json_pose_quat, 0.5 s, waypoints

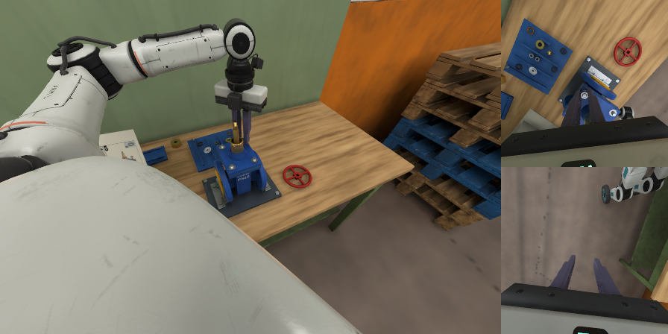R 382 -588 1128, 0 0 -100, 40 92 0, 45. L 438 343 986, -1 0 -100, 30 -95 0, 16. Base. Head 40 49. Camera 130 50 1330, 50 43 -75, 64 -76 0
{"right": {"position": [0.382, -0.588, 1.128], "rotation": [0.002, 0.205, 0.979, 0.000], "gripper": 0.045}, "left": {"position": [0.438, 0.343, 0.986], "rotation": [0.000, -0.988, -0.153, 0.003], "gripper": 0.016}, "base": [0.000, 0.000, 0.000], "head": [0.700, 0.850]}

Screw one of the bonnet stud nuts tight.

{"right": {"position": [0.381, -0.588, 1.128], "rotation": [0.002, 0.205, 0.979, 0.003]}, "left": {"position": [0.437, 0.343, 0.986], "rotation": [0.001, -0.990, -0.142, 0.003], "gripper": 0.026}}
